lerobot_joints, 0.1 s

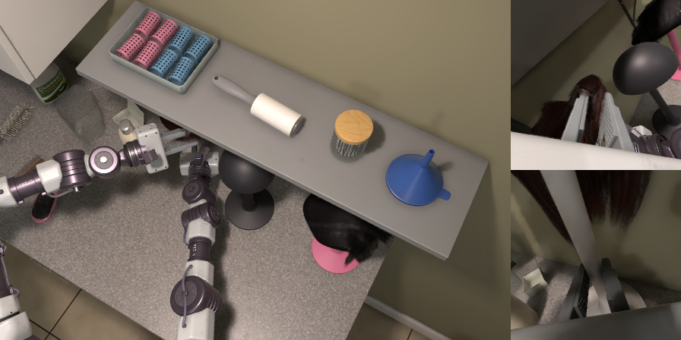R joints 82 -24 -119 16 -1 -6 115, 820 236 120, 83 52 -21, 53 -85 0, 22. L joints 123 50 -122 99 2 -5 53, 712 152 355, 79 -61 -9, -39 -39 -83, 23. Torso joints 696. Camera 242 -297 1473, 37 22 -90, 50 -87 -1
{"right_j1.pos": 82.3, "right_j2.pos": -23.6, "right_j3.pos": -119.2, "right_j4.pos": 15.7, "right_j5.pos": -0.7, "right_j6.pos": -6.1, "right_j7.pos": 115.1, "right_grip.pos": 21, "left_j1.pos": 122.8, "left_j2.pos": 50.0, "left_j3.pos": -121.6, "left_j4.pos": 98.8, "left_j5.pos": 1.7, "left_j6.pos": -4.7, "left_j7.pos": 52.8, "left_grip.pos": 22, "t1.pos": 696.4}

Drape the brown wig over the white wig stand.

{"right_j1.pos": 82.3, "right_j2.pos": -23.6, "right_j3.pos": -119.2, "right_j4.pos": 15.5, "right_j5.pos": -0.6, "right_j6.pos": -6.0, "right_j7.pos": 115.1, "right_grip.pos": 13, "left_j1.pos": 122.7, "left_j2.pos": 50.0, "left_j3.pos": -121.7, "left_j4.pos": 98.8, "left_j5.pos": 1.9, "left_j6.pos": -4.7, "left_j7.pos": 52.3, "left_grip.pos": 53, "t1.pos": 696.4}
